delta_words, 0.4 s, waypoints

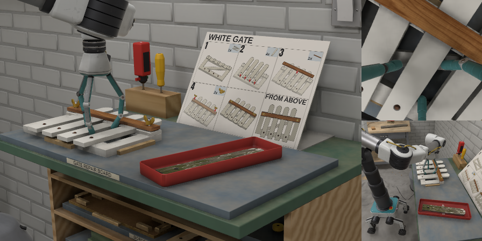R -234 425 1556, -2 100 1, 72 2 -69, 69, tips 0 -41 200, 35 21 200, -34 21 199. Base. Camera 478, -1 26 97, 100 3 0

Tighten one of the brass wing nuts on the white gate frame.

R left 1 up 22 away 2 close 2t500502500i499499500m500499501 B500500500
